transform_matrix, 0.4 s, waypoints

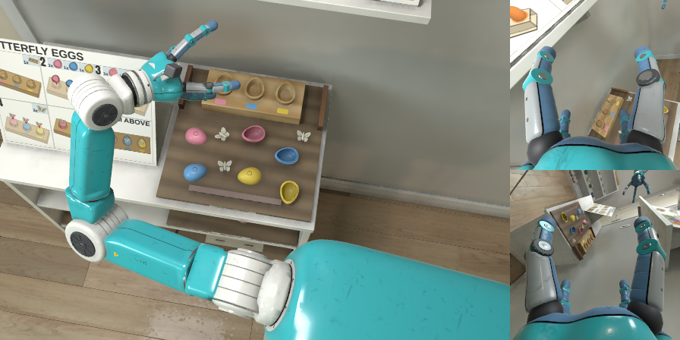R 425 -189 382, -9 95 -29, 90 20 38, 126, tips 0 -73 123, 72 0 123, 0 72 123, -72 0 123. L 363 434 482, 72 -66 -23, -61 -75 24, 126, tips 0 73 123, 72 0 123, 0 -72 123, -72 0 123. Base. Camera -126 234 1221, 39 9 -92, 26 -97 1
right matrix: -0.424 0.902 -0.087 0.425 0.231 0.201 0.952 -0.189 0.876 0.383 -0.293 0.382; gripper: 0.126; thumb: 0.000 -0.073 0.123; index: 0.072 0.000 0.123; middle: 0.000 0.072 0.123; ring: -0.072 0.000 0.123
left matrix: 0.332 -0.614 0.717 0.363 0.025 -0.754 -0.657 0.434 0.943 0.235 -0.235 0.482; gripper: 0.126; thumb: 0.000 0.073 0.123; index: 0.072 0.000 0.123; middle: 0.000 -0.072 0.123; ring: -0.072 0.000 0.123
base: 0.000 0.000 0.000

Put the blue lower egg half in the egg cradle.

right matrix: -0.424 0.901 -0.087 0.426 0.231 0.201 0.952 -0.189 0.876 0.384 -0.293 0.382
left matrix: 0.331 -0.614 0.717 0.363 0.025 -0.754 -0.657 0.434 0.943 0.235 -0.234 0.482; gripper: 0.108; index: 0.054 0.000 0.128; middle: 0.000 -0.047 0.129; ring: -0.054 0.000 0.128
